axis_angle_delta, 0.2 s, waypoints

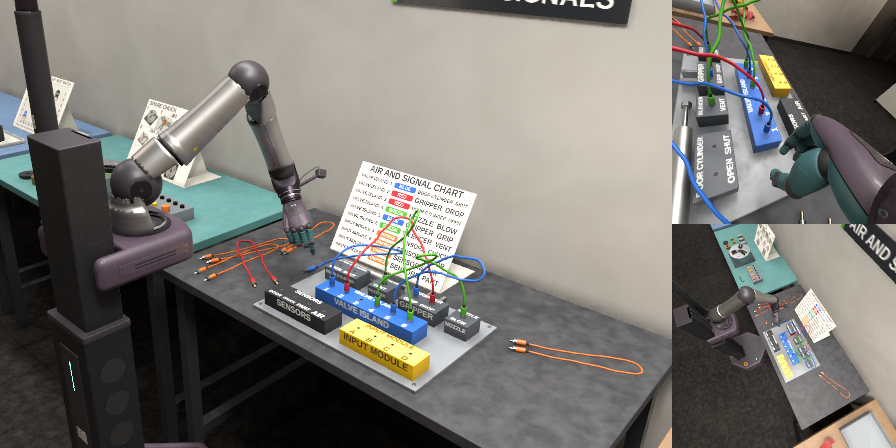R 494 -141 934, 22 -18 -96, -64 -77 0, 13, tips 16 28 124, 15 67 125, 6 43 74, -10 40 66, -21 39 59. Base. Camera -694 -1289 1726, 68 61 -40, 67 -74 2

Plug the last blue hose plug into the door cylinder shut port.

position: 0.2 -0.1 -0.1; rotation: 0.64 0.76 -0.12 0.2; gripper: 1.3; thumb: 0.0 0.0 0.0; index: 0.0 0.0 0.0; middle: 0.0 0.0 0.0; ring: 0.0 0.0 -0.1; little: 0.0 0.0 0.0
base: 3.3 -3.3 0.2
